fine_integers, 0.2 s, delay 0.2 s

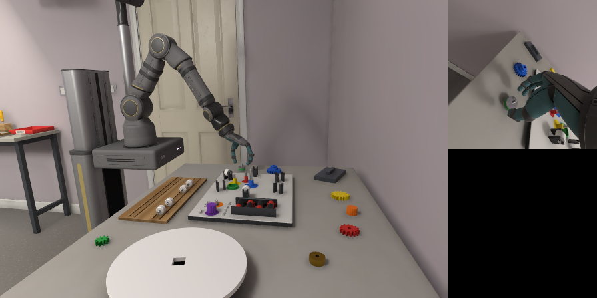R 493 -22 40, 0 0 -100, 98 -21 0, 40, tips 13 13 104, 20 66 106, 5 66 105. Base. Camera 691 -1020 319, -25 94 -22, 97 25 -5
49310,-2186,4009,24383,19802,-72,4029,1267,1288,10437,2013,6577,10564,538,6577,10525,0,0,0

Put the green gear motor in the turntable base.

49359,-2180,2023,24422,19839,9,2525,1322,2123,10390,1962,5863,10515,535,5965,10473,0,1,-1
